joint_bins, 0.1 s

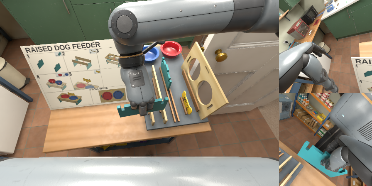R joints 90 44 -74 123 134 -91 -97, 301 -13 239, -1 -1 -100, -97 -22 1, 2, tips 17 38 123, 24 56 125, 6 56 124, -13 37 59. L joints 32 133 -42 128 81 -53 79, 469 501 333, 0 0 -100, -71 -70 0, 96, tips 17 13 122, 29 -106 123, 6 -107 125, -18 -107 121. Torso joints 748. Base. Head 0 60. Camera 117 0 626, 50 0 -87, 0 -100 0

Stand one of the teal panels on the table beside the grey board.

126 118 124 121 120 123 117 0 128 128 128 128 128 128 128 128 128 128 128 128 128 128 128 128 128 128 128 255 128 128 128 128 128 128 128 128 128 128 128 128 128 128 128 128 128 128
